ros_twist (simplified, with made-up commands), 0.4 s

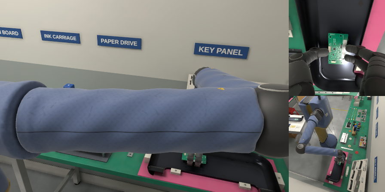R 610 -654 28, 0 0 -100, -100 -9 0, 43, tips 0 -33 159, 15 32 160, -15 33 160. Base. Camera -143 -681 680, 84 29 -45, 33 -94 2

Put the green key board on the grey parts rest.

twist: {linear: {x: 0.000, y: -0.007, z: -0.020}, angular: {x: 0.00, y: 0.00, z: 0.00}}
gripper: {position: 0.028}
thumb: {thumb_x: 0.000, thumb_y: 0.000, thumb_z: 0.000}
index: {index_x: 0.000, index_y: 0.000, index_z: 0.000}
middle: {middle_x: 0.000, middle_y: 0.000, middle_z: 0.000}
cmd_vel: {linear: {x: 0.000, y: 0.000}, angular: {z: 0.000}}
